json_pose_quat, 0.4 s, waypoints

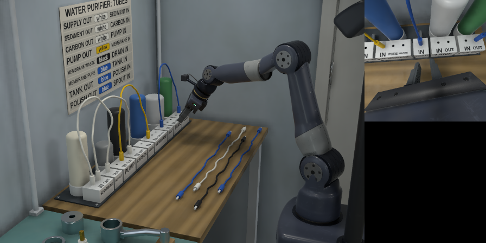R 616 -173 898, 59 -2 -81, 18 -97 16, 26. Base. Camera -53 1498 1526, 35 -87 -34, -93 -37 0
{"arm": {"position": [0.616, -0.173, 0.898], "rotation": [0.048, 0.944, 0.110, 0.307], "gripper": 0.026}, "base": [0.000, 0.000, 0.000]}

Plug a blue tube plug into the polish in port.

{"arm": {"position": [0.555, -0.197, 0.895], "rotation": [0.135, 0.929, 0.320, 0.124]}}
